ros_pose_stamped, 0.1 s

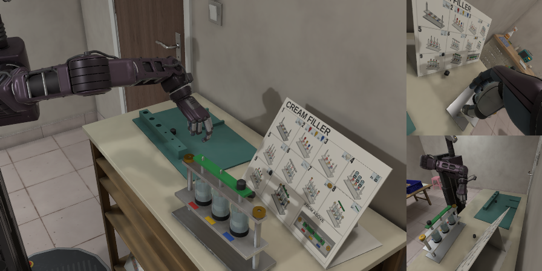R 547 -323 218, 0 -1 -100, 52 -86 0, 33, tips 12 17 104, 20 62 106, 5 62 105, -9 34 54, -18 33 49. Base. Camera 204 -1329 862, 28 81 -52, 94 -34 -1
pose: {position: {x: 0.5472, y: -0.3231, z: 0.2176}, orientation: {x: 0.963, y: 0.269, z: -0.001, w: 0.002}}
gripper: {position: 0.0325}
thumb: {thumb_x: 0.0121, thumb_y: 0.0169, thumb_z: 0.1044}
index: {index_x: 0.0196, index_y: 0.0622, index_z: 0.1056}
middle: {middle_x: 0.0048, middle_y: 0.0619, middle_z: 0.1052}
ring: {ring_x: -0.0086, ring_y: 0.0338, ring_z: 0.0541}
little: {little_x: -0.0179, little_y: 0.0329, little_z: 0.0490}
base: {forward: 0.0000, left: 0.0000, turn_left: 0.000}

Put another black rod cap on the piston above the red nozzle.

pose: {position: {x: 0.5509, y: -0.2581, z: 0.1909}, orientation: {x: 0.961, y: 0.277, z: -0.004, w: -0.002}}
thumb: {thumb_x: 0.0122, thumb_y: 0.0170, thumb_z: 0.1045}
index: {index_x: 0.0196, index_y: 0.0611, index_z: 0.1056}
ring: {ring_x: -0.0087, ring_y: 0.0337, ring_z: 0.0552}
little: {little_x: -0.0175, little_y: 0.0330, little_z: 0.0492}
base: {forward: 0.0000, left: 0.0001, turn_left: 0.000}
